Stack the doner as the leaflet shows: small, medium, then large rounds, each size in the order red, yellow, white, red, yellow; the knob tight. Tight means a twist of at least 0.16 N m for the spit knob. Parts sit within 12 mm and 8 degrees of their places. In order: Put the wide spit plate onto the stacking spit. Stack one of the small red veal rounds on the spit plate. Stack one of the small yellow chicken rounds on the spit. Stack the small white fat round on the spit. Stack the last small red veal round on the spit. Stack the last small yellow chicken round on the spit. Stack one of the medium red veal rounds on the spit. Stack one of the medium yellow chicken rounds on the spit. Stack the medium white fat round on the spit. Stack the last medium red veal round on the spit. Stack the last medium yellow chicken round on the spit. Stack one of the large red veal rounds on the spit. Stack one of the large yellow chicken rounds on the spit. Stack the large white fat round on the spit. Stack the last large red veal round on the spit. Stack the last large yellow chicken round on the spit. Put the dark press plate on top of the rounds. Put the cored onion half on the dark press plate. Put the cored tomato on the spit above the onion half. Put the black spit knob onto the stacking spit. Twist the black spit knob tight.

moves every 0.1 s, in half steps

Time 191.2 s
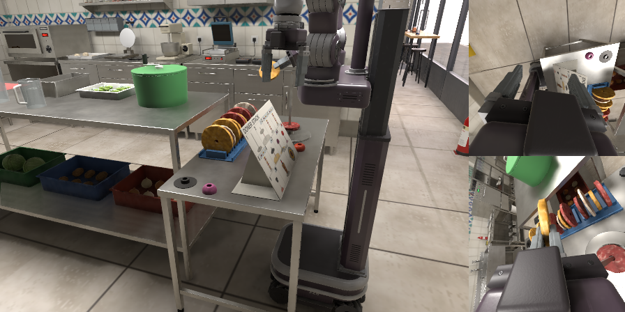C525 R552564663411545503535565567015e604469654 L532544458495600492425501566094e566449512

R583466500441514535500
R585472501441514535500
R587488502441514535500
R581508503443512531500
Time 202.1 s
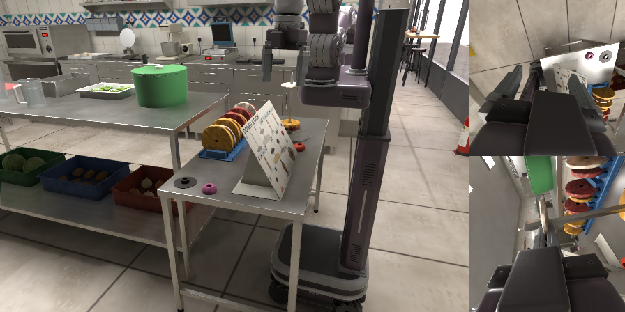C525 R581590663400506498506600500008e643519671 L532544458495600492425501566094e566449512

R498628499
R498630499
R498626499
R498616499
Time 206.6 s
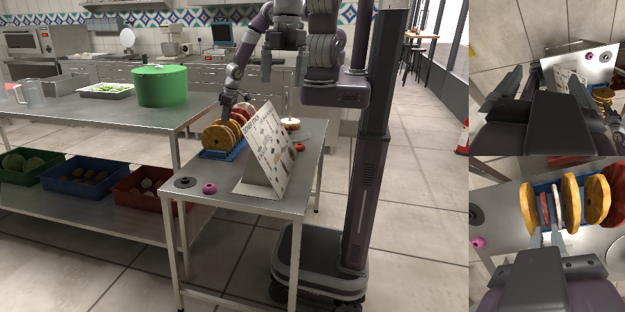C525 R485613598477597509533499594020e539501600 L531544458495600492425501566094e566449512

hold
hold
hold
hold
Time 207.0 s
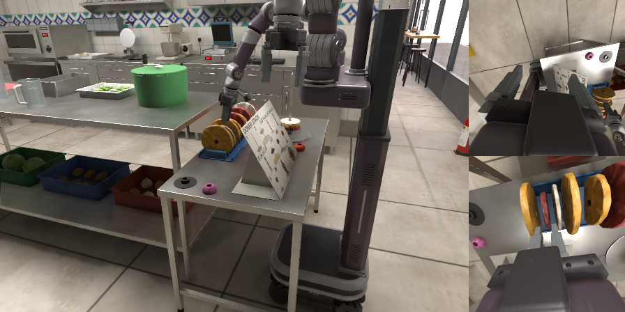C525 R485613598477597508533500594020e539501599 L531544458495600492425501566094e566449512

R504498500
hold
hold
hold
hold
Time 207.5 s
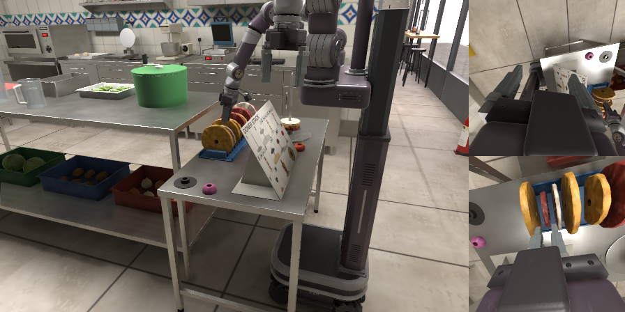C525 R486613598477597508533500594020e539501599 L531544458495600492425501566094e566449512

R497512501
R493528500
R489546503
R485560505
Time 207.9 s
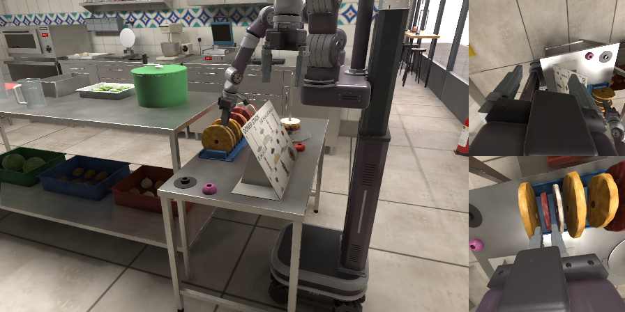C525 R484619598477597508533500594020e537507599 L531544458495600492425501566094e566449512

R484564507
R487560506
R490546506
R495534504
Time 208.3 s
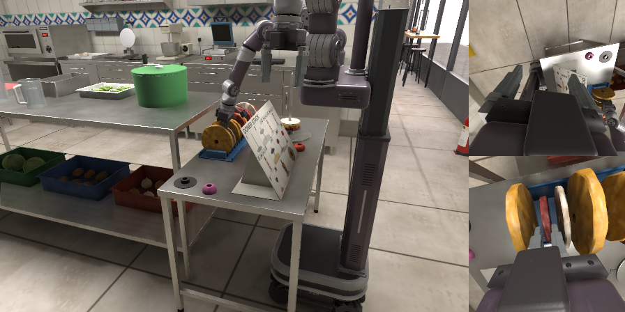C525 R481632599478597508533499594020e533519600 L531544458495600492425501566094e566449512

R498518503
R499506502499500502480
hold
hold
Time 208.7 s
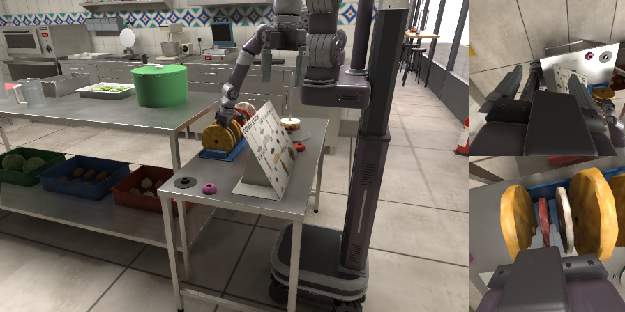C525 R480634600477597508533500594014e532522600 L531544458495600492425501566094e566449512

hold
R502492501
R502458501
R502418501
R507386500499500497500
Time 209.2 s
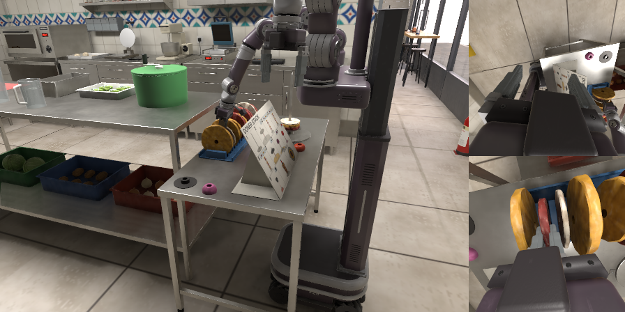C525 R480626600477597508533500594014e534514600 L531544458495600492425501566094e566449512

R515368497499500495500
R525364493499500495500
R533368491498500496500
R549384499490506506500
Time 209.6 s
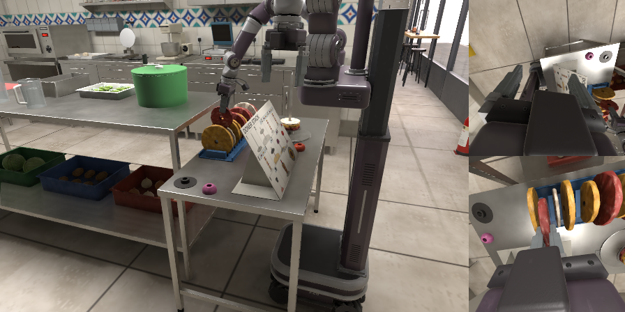C525 R485598598479597507533501594014e543490601 L531544458495600492425501566094e566449512

R563406511483514518500
R570436538480524530500
R572462563482530538500
R566476573484530539500e553458540 Le501500498
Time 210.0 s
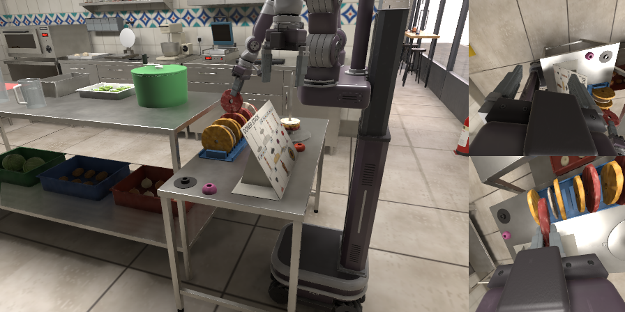C525 R497584603462592499543519588014e561474608 L532544458495600492425501566094e566449512

R562478573485526533500
R560474581484524532500
R566468589478522534500
R577460595471522534500
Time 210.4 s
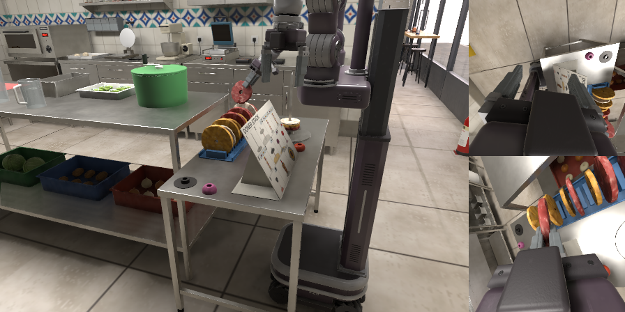C525 R513578623436576497550546574014e571468619 L531544458495600493425501566094e566449512

R579454594468522532500
R583452592465520533500
R587450585465518533500
R594452577465518533500
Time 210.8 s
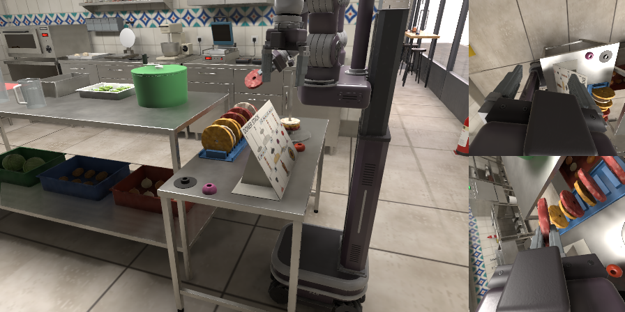C525 R531568642418557490545573551014e585467639 L532544458495600493425501566094e566449512

R601456573465518533500
R610464566467518534500
R618470556468518535500
R619480546469518533500
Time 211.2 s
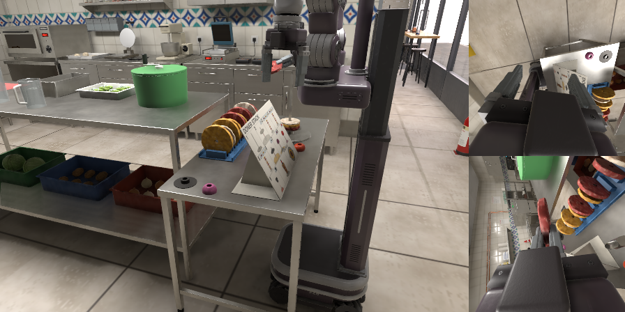C525 R556559656406532491529592525014e610473655 L532544458495600492425501566094e566449512

R621494538469518533500
R609512531471516530500
R578530524478512522500
R547536515485508514500
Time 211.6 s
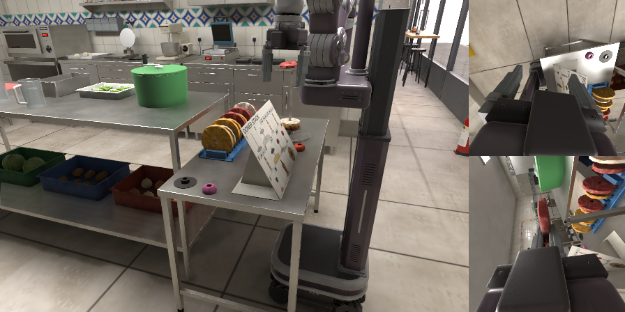C525 R579561663400509498509599503014e635488661 L532544458495600492425501566094e566449512

R517522507
R502508501
hold
hold
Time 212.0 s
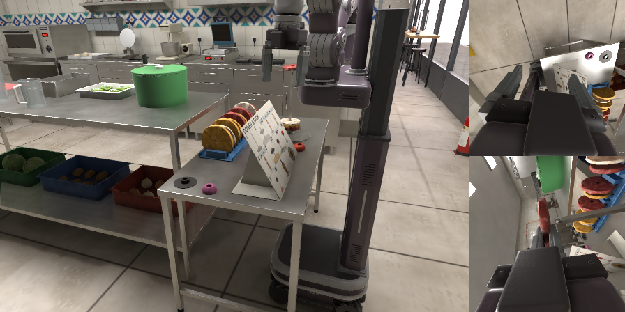C525 R581564664400507499507600500014e638492662 L532544458495600492425501566094e566449512

hold
hold
R497500501
hold
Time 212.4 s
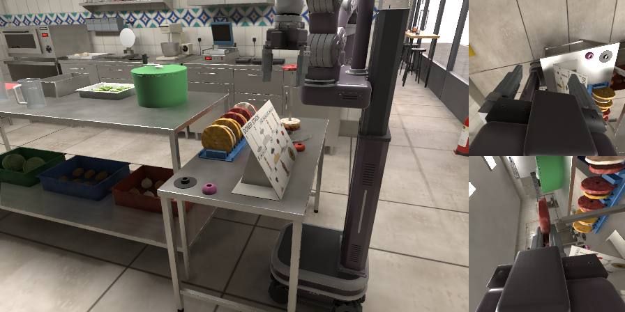C525 R581564664400507499507600500014e638492662 L532544458495600492425501566094e566449512

hold
hold
R497504498499500502500
R497512498
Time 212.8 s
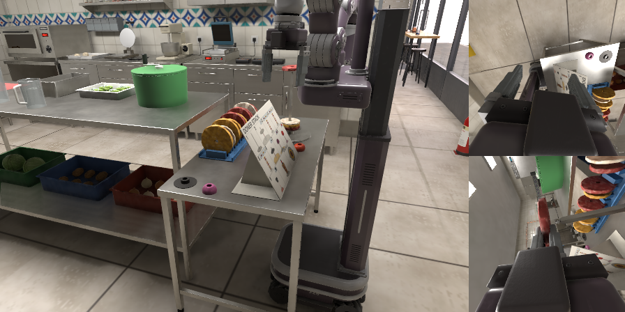C525 R581565663400507499507600500014e638493662 L532544458495600492425501566094e566449512

R497528498
R498548499
R498574499
R498596499
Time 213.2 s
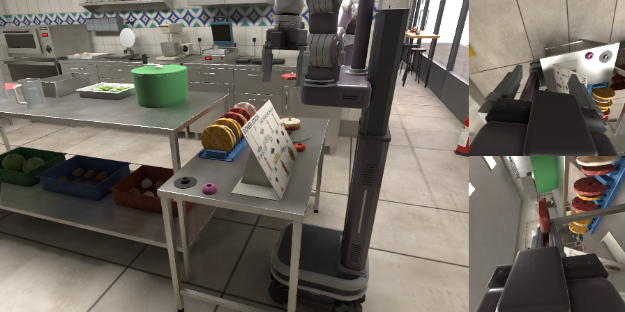C525 R581578663400506499506600500014e640504666 L532544458495600492425501566094e566449512

R498614499
R498624499
R498626499
R498626499
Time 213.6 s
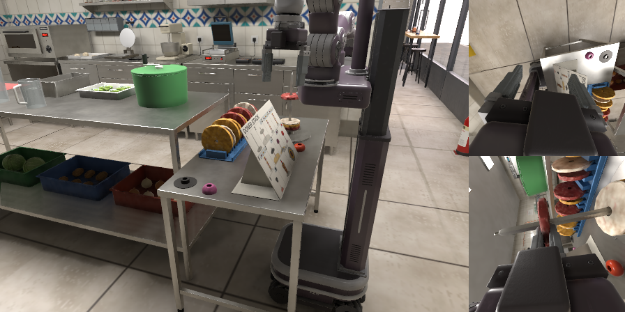C525 R581605663400505498505600500014e643531670 L532544458495600492425501566094e566449512

R498624499
R497614498
R497588498
R497560498500502496510
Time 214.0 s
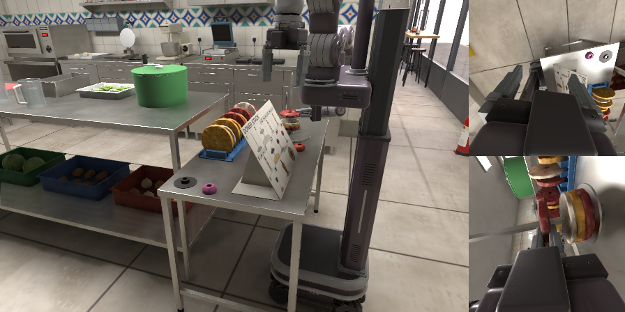C525 R581627663400506499506600500014e641555667 L532544458495600492425501566094e566449512

R496534500499500497506
R497512501
R500502500501500498500
R500500500
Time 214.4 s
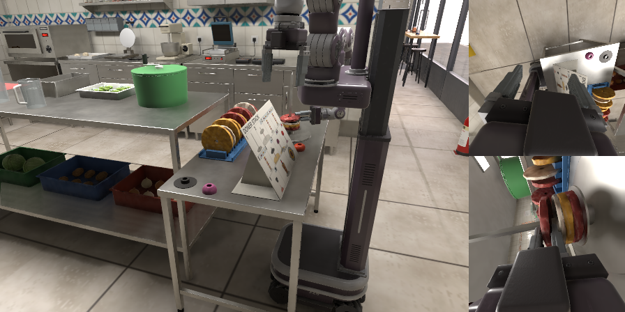C525 R580630663400507499507600500020e640559666 L532544458495600492425501566094e566449512

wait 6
R498498499
hold
hold
hold
R525496501
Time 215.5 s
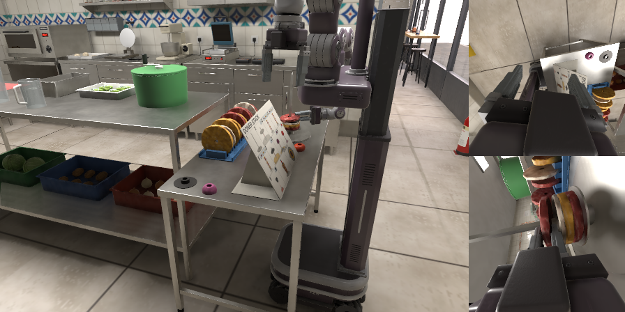C525 R581630663400507499507600500020e640558666 L532544458495600492425501566094e566449512

R549492503501500498500
R558482520512494491500
R550474541527488481500
R513472558538482474500
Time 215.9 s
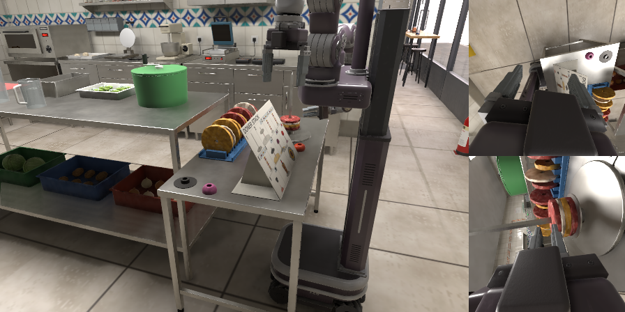C525 R592626669402517495516598514020e646551666 L532544458494600492425501566094e566449512

R467474564543480469500
R434480561547478467500
R418486554548478465500
R408490551550478466500
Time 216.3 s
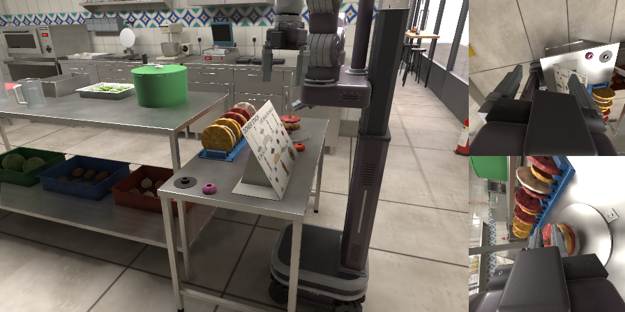C525 R577622683411544490534580550020e629531678 L532544458495600492425501566094e566449512

R404492546547480467500
R400494541547480467500
R397492538548480465500
R396490532548480465500
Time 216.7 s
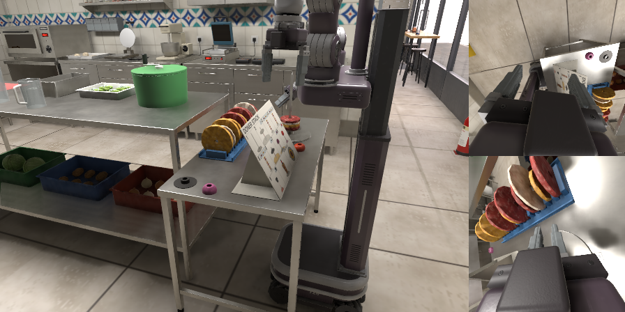C525 R555621692426567497540547579020e603517680 L532544458495600492425501566094e566449512

R395490525546480464500
R396488516545482466500e384454440 Le500500500
R400484505542484467500e397460431
R421482493532486472500e420470435 Le501500498
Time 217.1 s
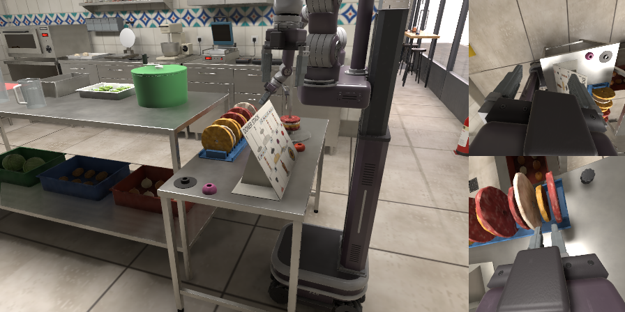C525 R532618695445583512535510593020e578507669 L532544458495600492425501566094e566449512

R442486489524490479500
R469492494513496489500
hold
hold
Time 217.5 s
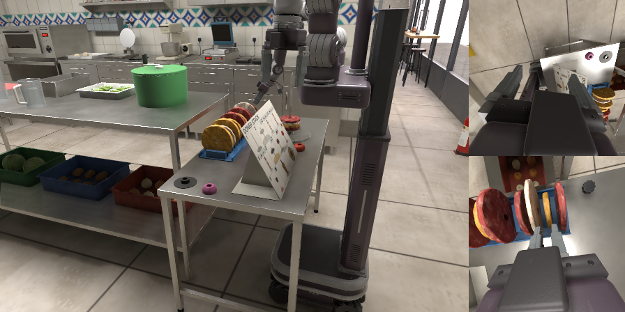C525 R527617693451585517533500594020e570504661 L532544458495600492425501566094e566449512

R502498501
hold
hold
R495510504
R490524510
